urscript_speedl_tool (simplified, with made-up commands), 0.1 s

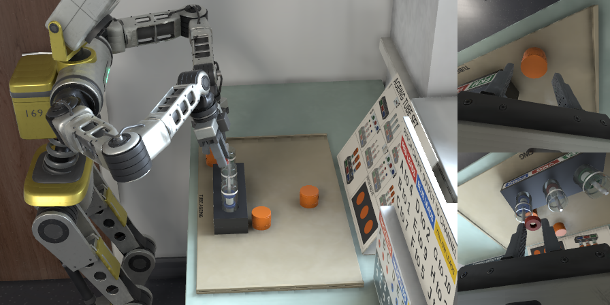R -49 1025 1537, 29 96 -5, 14 1 99, 26. L -79 1141 1785, 8 100 -6, 57 0 82, 66. Base. Camera 1214, -2 55 84, 100 3 0

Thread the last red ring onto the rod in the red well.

right: speedl(in_tool([-0.015, 0.135, 0.018, 0.00, 0.00, 0.00]), a=5)
right: rq_move(202)
left: speedl(in_tool([0.000, 0.000, 0.000, 0.00, 0.00, 0.00]), a=5)
left: rq_move(101)
set_base([0.000, 0.000, 0.00])
